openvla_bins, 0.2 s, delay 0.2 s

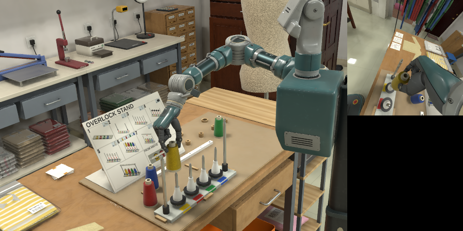R -7 107 1455, 22 96 19, -81 29 -51, 22, tips 15 21 124, 15 70 125, 7 45 62, -10 42 56, -22 42 51. Base. Camera 941, -6 -91 -40

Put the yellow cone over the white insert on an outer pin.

130 144 134 128 128 128 18 128 128 128 128 128 128 128 128 128 128 128 128 128 128 128 128 128 128
